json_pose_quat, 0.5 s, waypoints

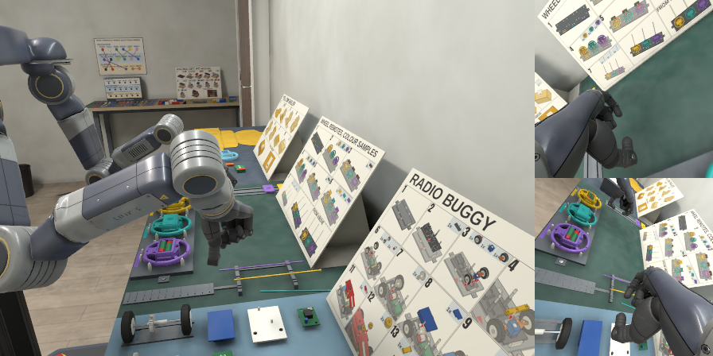R 502 -339 123, 0 0 -100, 35 94 0, 16, tips 17 24 107, 17 65 108, 6 44 74, -10 40 66, -21 39 60. L 509 104 57, 3 0 -100, -100 -4 -3, 23, tips 16 -20 107, 17 -73 107, 7 -43 74, -10 -40 66, -21 -39 59. Base. Camera 492 -911 473, 15 93 -34, 99 -17 -2
{"right": {"position": [0.502, -0.339, 0.123], "rotation": [0.000, -0.176, -0.984, 0.000], "gripper": 0.016, "thumb": [0.017, 0.024, 0.107], "index": [0.017, 0.065, 0.108], "middle": [0.006, 0.044, 0.074], "ring": [-0.010, 0.040, 0.066], "little": [-0.021, 0.039, 0.060]}, "left": {"position": [0.509, 0.104, 0.057], "rotation": [0.013, -0.720, 0.694, -0.010], "gripper": 0.023, "thumb": [0.016, -0.020, 0.107], "index": [0.017, -0.073, 0.107], "middle": [0.007, -0.043, 0.074], "ring": [-0.010, -0.040, 0.066], "little": [-0.021, -0.039, 0.059]}, "base": [0.000, 0.000, 0.000]}

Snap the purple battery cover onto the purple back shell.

{"right": {"gripper": 0.002, "thumb": [0.018, 0.034, 0.105], "index": [0.019, 0.058, 0.105], "middle": [0.006, 0.044, 0.073], "ring": [-0.010, 0.040, 0.065], "little": [-0.021, 0.039, 0.059]}, "left": {"position": [0.641, 0.208, 0.058], "rotation": [0.014, -0.720, 0.693, -0.012], "middle": [0.007, -0.044, 0.074]}}
